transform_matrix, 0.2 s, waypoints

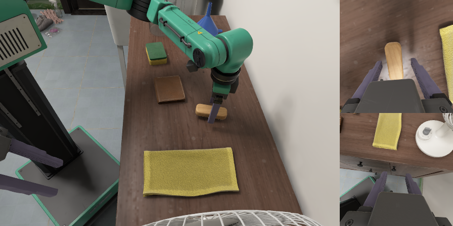R 397 -47 179, 36 38 -85, 74 -67 1, 42. L 479 376 39, 0 0 -100, 51 -86 0, 66. Camera 634 -28 566, -37 47 -80, 75 66 4
right matrix: 0.571 0.739 0.357 0.397 0.633 -0.673 0.383 -0.047 0.523 0.007 -0.852 0.179; gripper: 0.042
left matrix: 0.859 0.512 -0.001 0.479 0.512 -0.859 0.001 0.376 0.000 -0.002 -1.000 0.039; gripper: 0.066

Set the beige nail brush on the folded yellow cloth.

left matrix: 0.859 0.513 0.000 0.478 0.513 -0.859 0.001 0.376 0.000 -0.001 -1.000 0.023
